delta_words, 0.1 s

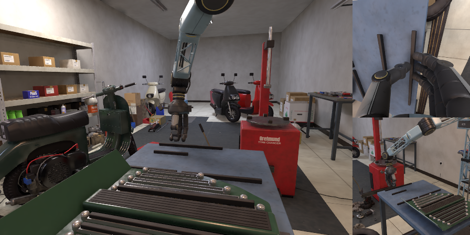R -3 275 974, -7 97 -25, 26 26 93, 8, tips 0 -13 176, 30 12 178, 0 19 178, -30 13 178. Camera 1142, 0 18 98, 100 2 0

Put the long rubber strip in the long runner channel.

R left 1 down 7 away 1 close 1t500500500i500500500m500500500r500500500
